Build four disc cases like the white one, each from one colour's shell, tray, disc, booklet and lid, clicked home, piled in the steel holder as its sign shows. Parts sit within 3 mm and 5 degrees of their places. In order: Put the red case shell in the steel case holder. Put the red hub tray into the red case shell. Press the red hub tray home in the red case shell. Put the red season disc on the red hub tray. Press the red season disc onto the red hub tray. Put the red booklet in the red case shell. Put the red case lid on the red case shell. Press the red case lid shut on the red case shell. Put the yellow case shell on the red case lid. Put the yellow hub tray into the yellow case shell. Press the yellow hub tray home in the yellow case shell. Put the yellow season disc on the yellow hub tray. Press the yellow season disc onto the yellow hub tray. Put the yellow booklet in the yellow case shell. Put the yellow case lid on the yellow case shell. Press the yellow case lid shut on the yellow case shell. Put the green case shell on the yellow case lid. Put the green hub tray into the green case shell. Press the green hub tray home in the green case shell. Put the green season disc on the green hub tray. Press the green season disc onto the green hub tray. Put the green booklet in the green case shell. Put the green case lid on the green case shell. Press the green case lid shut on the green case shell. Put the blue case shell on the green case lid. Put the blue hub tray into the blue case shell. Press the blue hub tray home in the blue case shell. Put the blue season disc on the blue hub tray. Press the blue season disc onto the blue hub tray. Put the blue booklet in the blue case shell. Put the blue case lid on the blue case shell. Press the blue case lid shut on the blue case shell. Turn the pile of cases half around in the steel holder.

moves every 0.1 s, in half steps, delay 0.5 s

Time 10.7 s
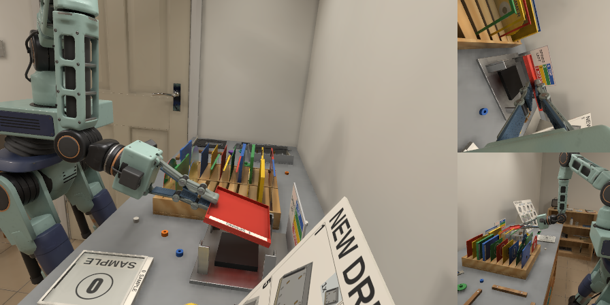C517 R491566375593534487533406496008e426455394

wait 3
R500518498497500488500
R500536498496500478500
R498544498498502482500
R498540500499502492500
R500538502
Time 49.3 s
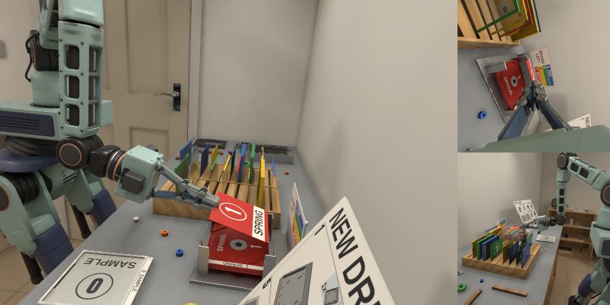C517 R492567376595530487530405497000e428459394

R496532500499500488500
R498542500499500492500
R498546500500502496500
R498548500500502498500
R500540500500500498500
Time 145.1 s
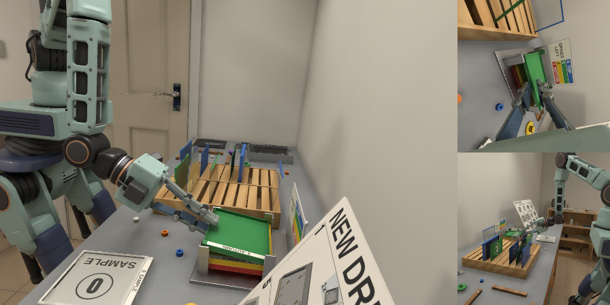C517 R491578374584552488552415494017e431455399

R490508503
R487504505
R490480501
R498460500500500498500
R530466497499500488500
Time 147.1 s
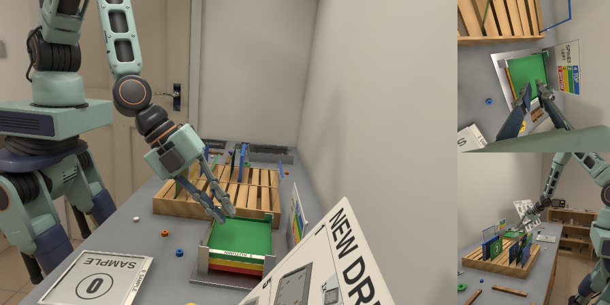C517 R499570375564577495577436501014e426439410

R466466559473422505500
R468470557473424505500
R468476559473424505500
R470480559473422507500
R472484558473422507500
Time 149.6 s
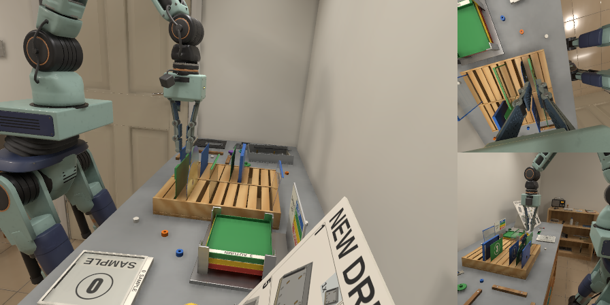C517 R471553427499600500401499513014e415418446

R500506500500500500486
hold
hold
hold
hold
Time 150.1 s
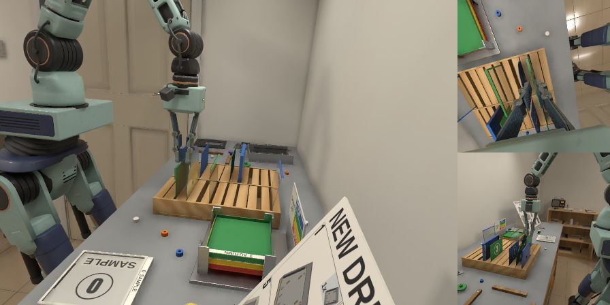C517 R471560428498600500401498513014e420421444

hold
hold
hold
R500466500
R500428500
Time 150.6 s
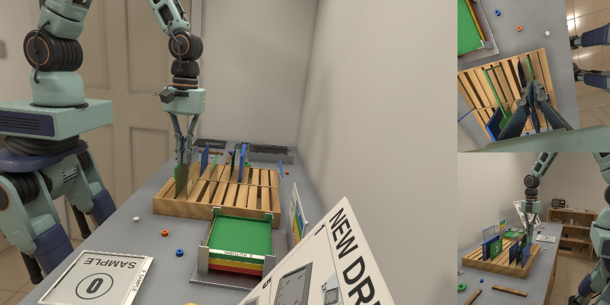C517 R471561428498600500401498513001e421421444

R498394500
R500378500502502500500
R500378498504510498500
R500394498511520495500
R501426494523542490500
R501452486533564487500
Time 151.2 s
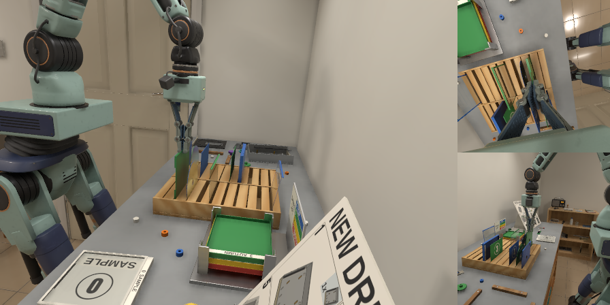C517 R471551428499600500401499513001e415418445

R500468478538572486500
R503474474540574486500
R505482470541572488500
R507490467543570490500
R510498463545572490500
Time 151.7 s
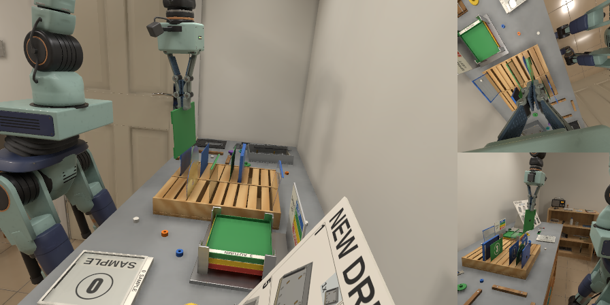C517 R471524427506599511407502537001e396411449

R512504461545570490500
R514510457547570492500
R519514452549568493500
R521520450549568493500
R523524446547568492500e536518459
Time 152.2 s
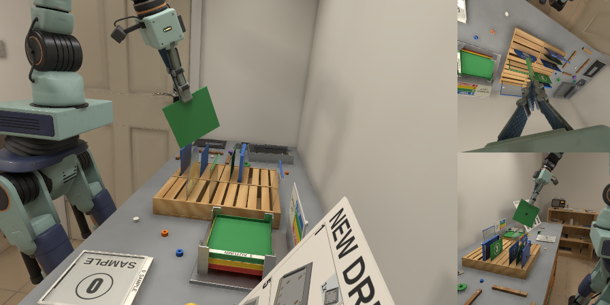C517 R472518420531589533446488583001e392411446

R525530444549568491500
R530536441549566491500
R533546433549566489500
R535556431550566487500
R535574429546564484500
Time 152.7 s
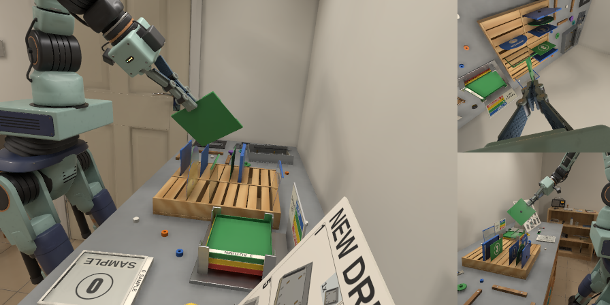C517 R477522406565567537508446584001e398414436

R535592431542560482500
R532610443532550483500
R526616460522538484500
R516604477513526485500
R509584491507516489500
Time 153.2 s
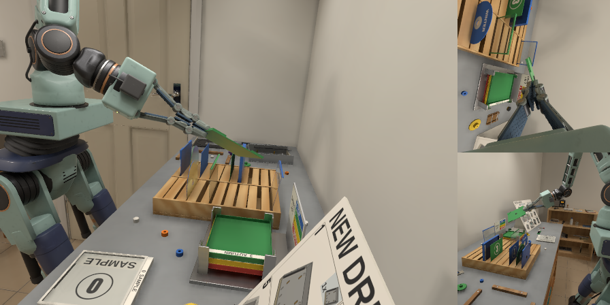C517 R485535388588546514539414533001e410423420

R504546498503506494500
R502512502
R502500502500500500500
R502500502
hold
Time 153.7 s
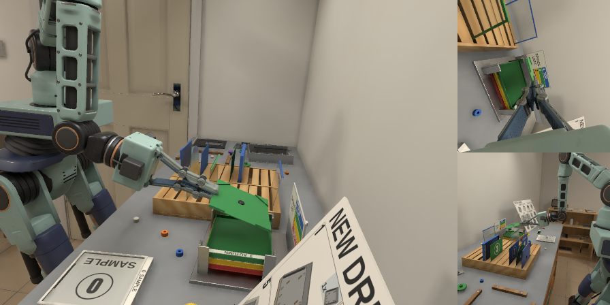C517 R491564376594531489531405498001e427452398

R500500500
R502506500502500496500
R502516500505500494500
R500532500505500492500
R500544500505502492500
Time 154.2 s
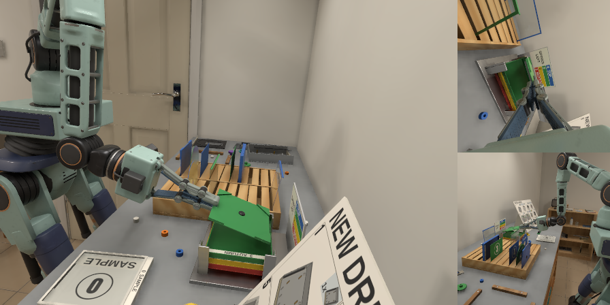C517 R492567376595530487530405497001e429459394

R500532498
R500514496
R500504496498498502500
R502506498494498501500
R504506500494498501500
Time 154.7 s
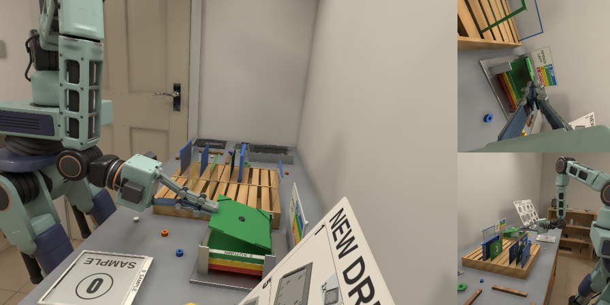C517 R492572376596526488525403494001e429465391

R504504502496500502510
R502502500498500500508
R500500500
hold
R500498500500500502500
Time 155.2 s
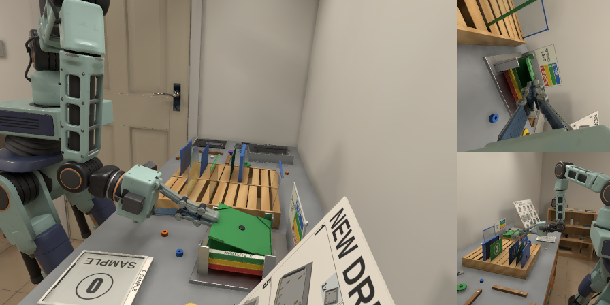C517 R492576376596525488525403496001e430470389

R500498500502500516500
R498496502503500532500
R500496502504502545500
R502498498505502551500
R504496496505500551500
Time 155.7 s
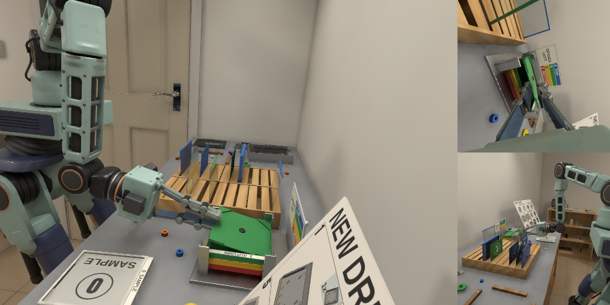C517 R493577376596525488525403497014e431471389

R504496496505500551500
R506500501506500547500
R504504502506500539500
R500506500504500524500
R494508499e493498493
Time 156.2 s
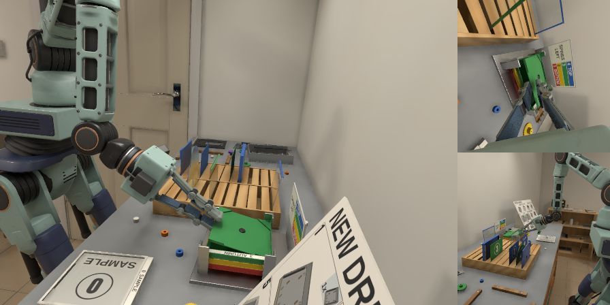C517 R493576376581557489557418493014e432452402

R490508503
R488504503
R492490501
R500480500500500498486
R530478497501500492500
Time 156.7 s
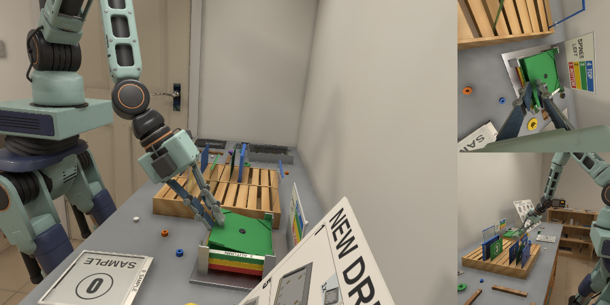C517 R494576376558581492580441490014e429440412

R559482494499500488500
R547490494499500490500
hold
hold
hold
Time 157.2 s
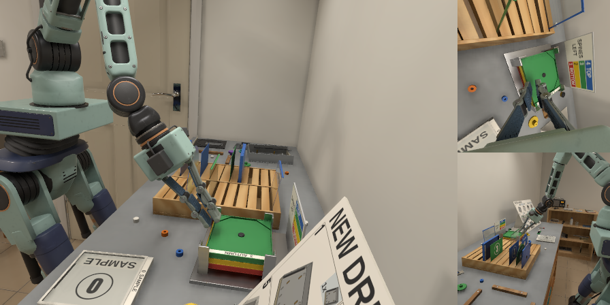C517 R492574376559580492579440490007e427439411

R500502500
hold
R508514499
R522538498
R526548499
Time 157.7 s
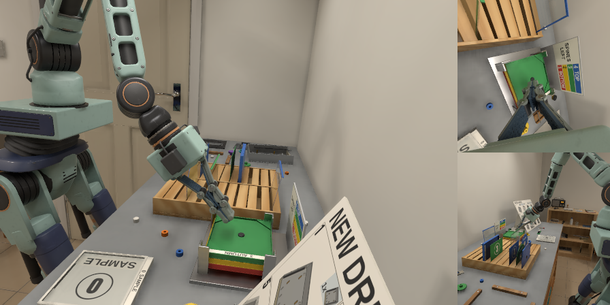C517 R500572375564576492576436490000e429440412

R516538498
R504524498
R500518500
hold
R502516500
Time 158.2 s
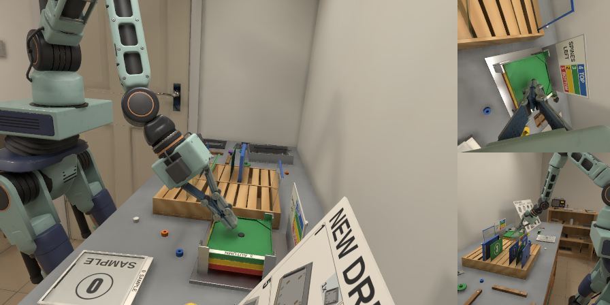C517 R503578375564577492576436490000e432444410

R500514500
R500508500
R498504500
hold
hold
R500492500500500502500
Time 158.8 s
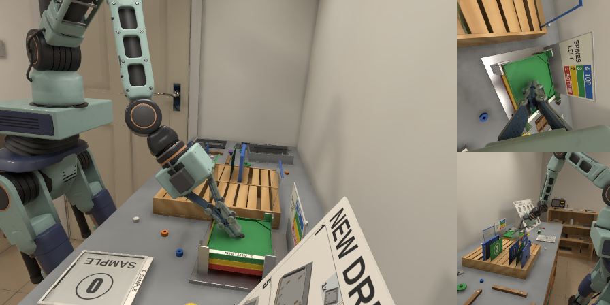C517 R504580374565576492575435491000e435448410

R500476502498496502517
R497454514488474503500
R489440527477450506500e463454512
R481434546471436507500
R478432562469430507500
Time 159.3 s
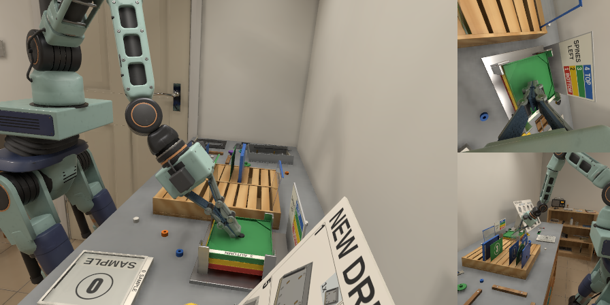C517 R504580374564576492576435491000e435448410

R475434576469426507500
R472438582471426509500
R468446585473426509500
R467454589473424509500
R467468595475424508500
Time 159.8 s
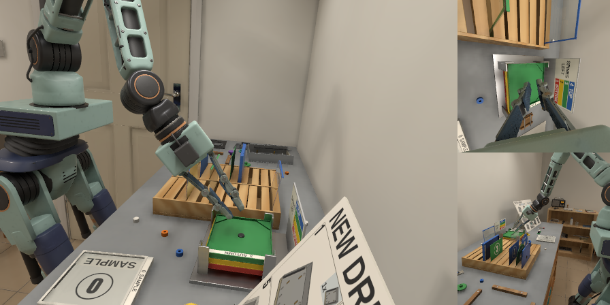C517 R502568380562578501576439524017e428438414

R468480597475424510500
R468490599477422510500
R470496602477422510500
R470500604477424510500
R470502602479426508500
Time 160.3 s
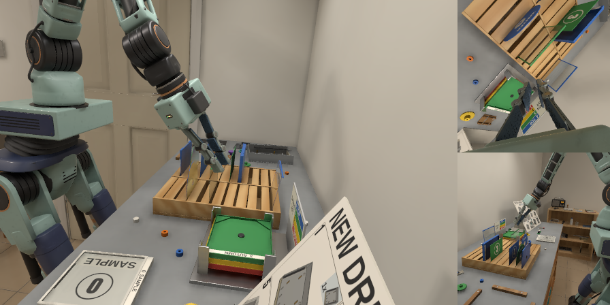C517 R495552402550585518541459581017e419424428

R470504600479424508500
R471504596479424508500
R471504592479424506500
R473508588478424504500
R476512578478426502500
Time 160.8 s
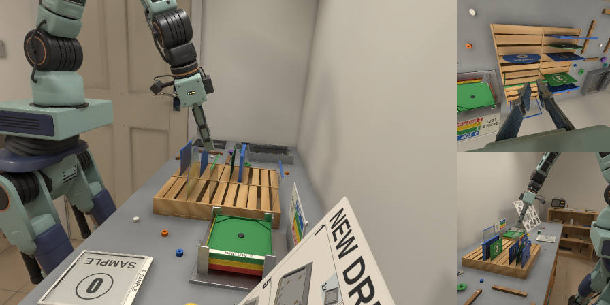C517 R486549429526593525477480595017e416419441

R482514567478428502500
R488512545480438502500
R494510525484452500500
R497508510492474499500
hold
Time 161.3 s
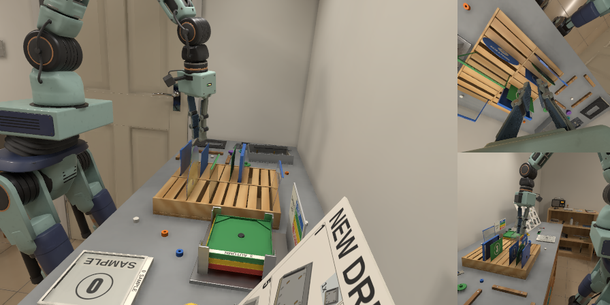C517 R478550455504599516419494559017e415417452

hold
hold
R500516498
R500530496
R502536498e525514508
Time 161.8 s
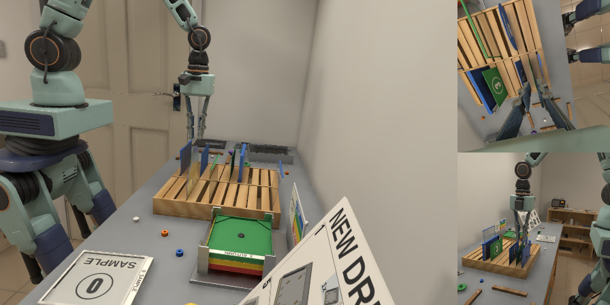C517 R475553465499600500401499513017e417418460

R500530500
R500520500
R500510500500500500483
hold
R500500500
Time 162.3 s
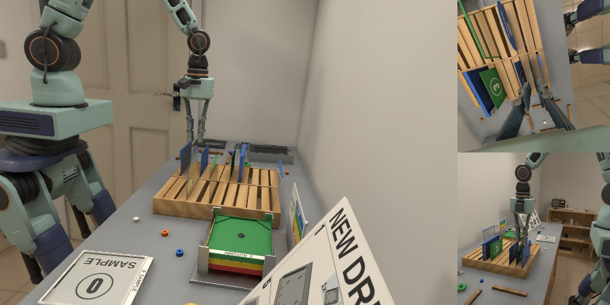C517 R475557465499600500401499512017e419419460

hold
hold
hold
hold
hold
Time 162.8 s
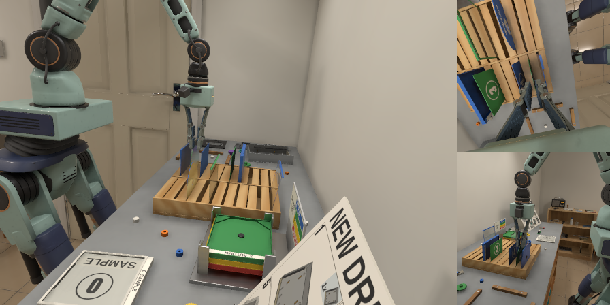C517 R475561465499600500401499513006e423421461

R500466500
R500428500
R500396498
R500382498500502502500
R500378498504508502500
R501390494512518501500
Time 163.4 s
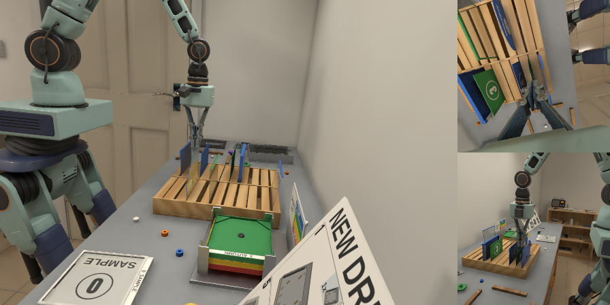C517 R475561465499600500401499513000e423421461

R504418478526538501500
R506448462538558500500
R507470446546568498500
R506482434546570498500
R509494425546570500500
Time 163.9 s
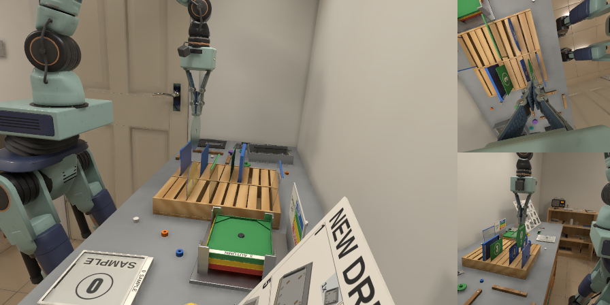C517 R475531465499600503401499517000e405413459

R509504423546568500500
R512514419544570498500
R514518417544570498500
R516524413545570496500
R519528409545568496500
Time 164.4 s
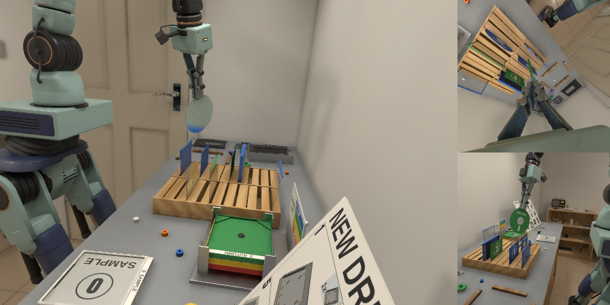C517 R477520452512592537426484565000e396411452

R519532405545570496500
R519532403545570494500e544538436
R521530406545568490500
R523530404545568488500
R521532404546566486500
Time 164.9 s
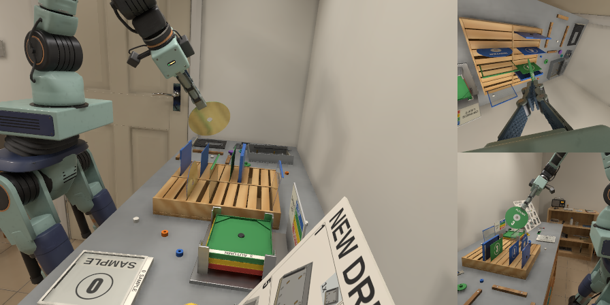C517 R480524432541573554471454584000e404414440

R519536403546566484500
R522552402544568484500
R521572408542566486500
R519594429535556491500
R517610449528546499500
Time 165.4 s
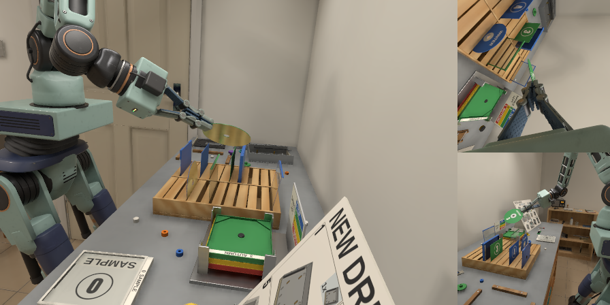C517 R486533402581545538519419556000e415425421

R513602473518532504500
R509580491512522505500
R506546501
hold
R502500502
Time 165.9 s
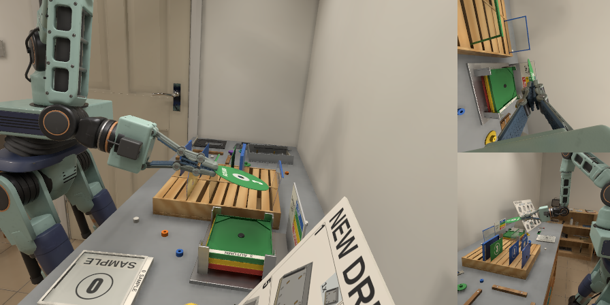C517 R490550380596527501527404511000e424446401

R500498502502500500500
hold
R502500500500500500500
R502502500
R502508500498500496500
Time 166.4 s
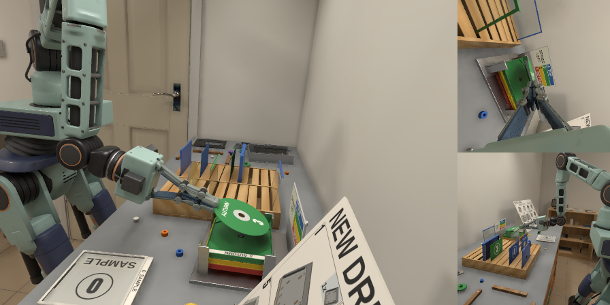C517 R492568376595530487530405497000e430459395

R502516500499500490500
R502532500499500490500
R500544500499500494500
R500536498
R502520498500500498510
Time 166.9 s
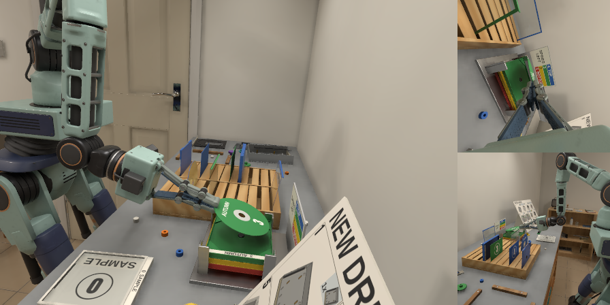C517 R492568376595530487530405497000e430459395

R502508500500500500508
hold
hold
R500498500502500502500
R500498500502500516500
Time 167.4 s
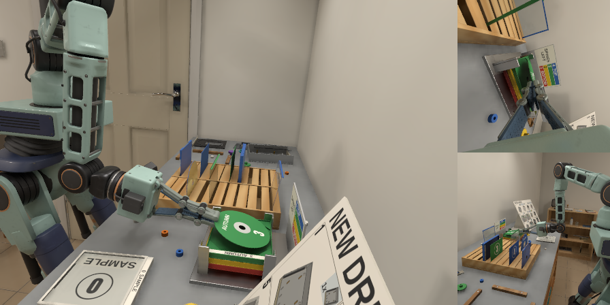C517 R493576376596524487524403498000e432471390

R498496502503500532500
R500494502504500543500
R504496498506500547500
R506498497505500551500
R506498499505500549500
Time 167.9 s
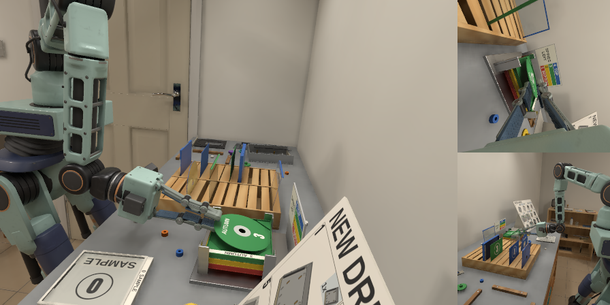C517 R493577376596524487524403497014e432472390

R504500500506500545500
R502504500506500541500
R498506500504500524500
R494508499
R490508501
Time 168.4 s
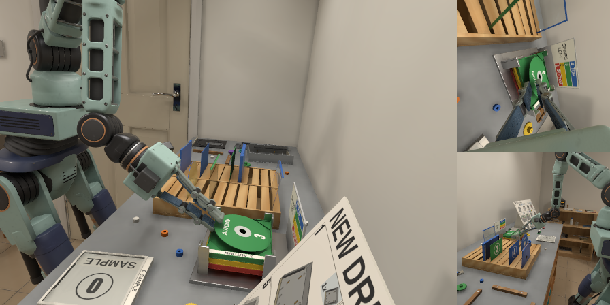C517 R494576375578562489562422493014e432449405

R488502501
R490490501
R500478500500500500486
R532478497500500496500
R561482494499500494500e506506499
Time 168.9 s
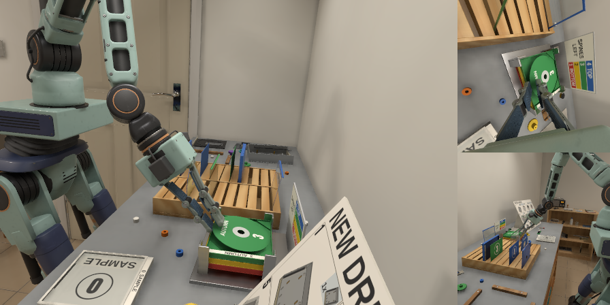C517 R493577376561579492578439490014e430441412

R547492496498500496500
hold
hold
hold
hold
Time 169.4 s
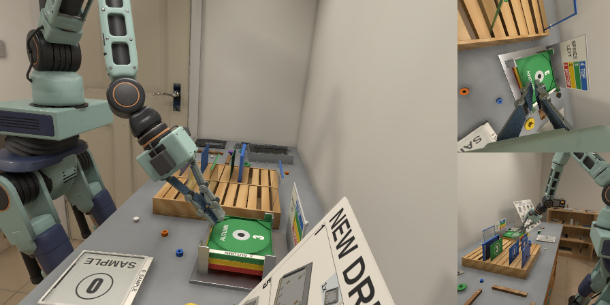C517 R496573375563578492577437490002e429440413

hold
R514522497
R527544495
R522544496
R508530499
R502516500500500498500
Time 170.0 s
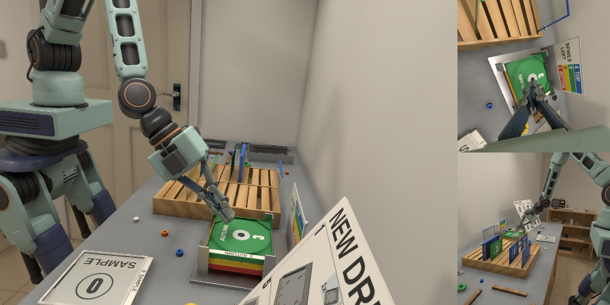C517 R500572375564577491576436491000e430441413

R502516500
R502516500
hold
R500510500
R498504500
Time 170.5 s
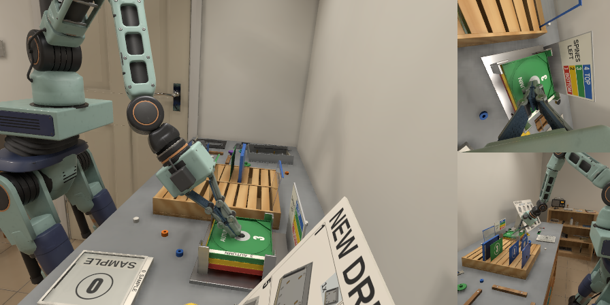C517 R504580374564576491576436491000e435447411

R494504499
R490504497
R488506497
hold
hold
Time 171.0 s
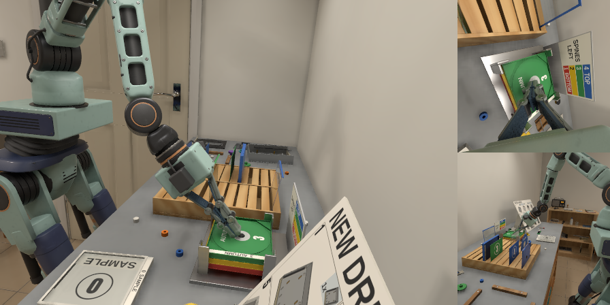C517 R504580374565576492575435491000e435448410

R498492500
R500474502500496504517
R503446514492474503500
R499430530484450502500
R495424554482434502500
